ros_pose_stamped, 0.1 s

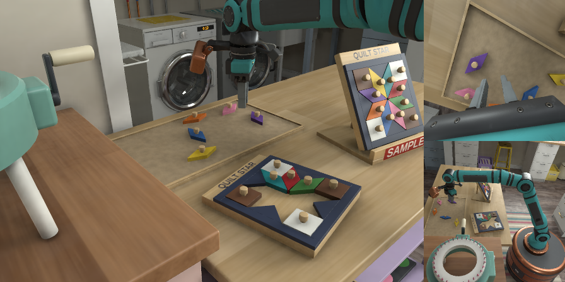R 923 8 80, 0 0 -100, -75 66 0, 29. Base. Camera 185 498 418, 78 -41 -46, -48 -88 -3
pose: {position: {x: 0.9232, y: 0.0076, z: 0.0800}, orientation: {x: 0.411, y: -0.912, z: 0.000, w: 0.001}}
gripper: {position: 0.0286}
base: {forward: 0.0000, left: 0.0000, turn_left: 0.000}

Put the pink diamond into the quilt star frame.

pose: {position: {x: 0.9882, y: -0.0064, z: 0.0779}, orientation: {x: 0.450, y: -0.893, z: 0.000, w: 0.001}}
base: {forward: 0.0000, left: -0.0001, turn_left: 0.000}
